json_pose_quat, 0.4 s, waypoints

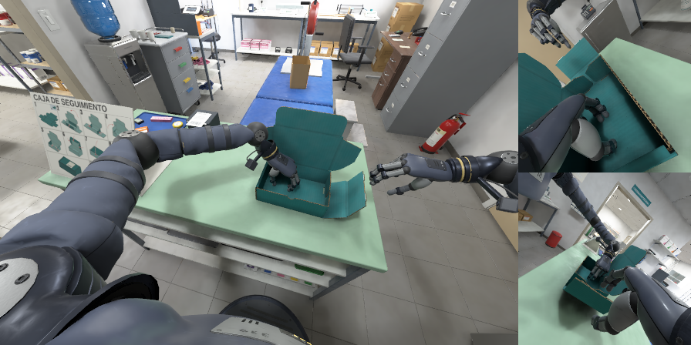R 516 -232 133, 1 47 -88, 2 88 47, 54, tips 15 12 124, 24 81 125, 6 82 125, -10 40 66, -22 39 59. L 528 53 17, 1 1 -100, 2 100 1, 40, tips 16 -19 124, 24 -75 124, 7 -73 125, -10 -41 61, -22 -41 55. Base. Head 16 49. Camera 121 21 537, 64 19 -75, 28 -96 0
{"right": {"position": [0.516, -0.232, 0.133], "rotation": [0.003, 0.014, 0.970, 0.243], "gripper": 0.054, "thumb": [0.015, 0.012, 0.124], "index": [0.024, 0.081, 0.125], "middle": [0.006, 0.082, 0.125], "ring": [-0.010, 0.040, 0.066], "little": [-0.022, 0.039, 0.059]}, "left": {"position": [0.528, 0.053, 0.017], "rotation": [0.006, 0.011, 1.000, 0.005], "gripper": 0.040, "thumb": [0.016, -0.019, 0.124], "index": [0.024, -0.075, 0.124], "middle": [0.007, -0.073, 0.125], "ring": [-0.010, -0.041, 0.061], "little": [-0.022, -0.041, 0.055]}, "base": [0.000, 0.000, 0.000], "head": [0.287, 0.847]}

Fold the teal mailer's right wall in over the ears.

{"right": {"position": [0.520, -0.234, 0.130], "rotation": [0.001, 0.014, 0.970, 0.242], "thumb": [0.015, 0.013, 0.124], "middle": [0.006, 0.081, 0.125], "little": [-0.021, 0.039, 0.060]}, "left": {"position": [0.528, 0.058, -0.002], "rotation": [0.003, 0.013, 1.000, 0.015], "gripper": 0.034, "thumb": [0.015, -0.023, 0.124], "index": [0.024, -0.072, 0.125], "middle": [0.007, -0.072, 0.124], "ring": [-0.010, -0.042, 0.059], "little": [-0.022, -0.041, 0.052]}}
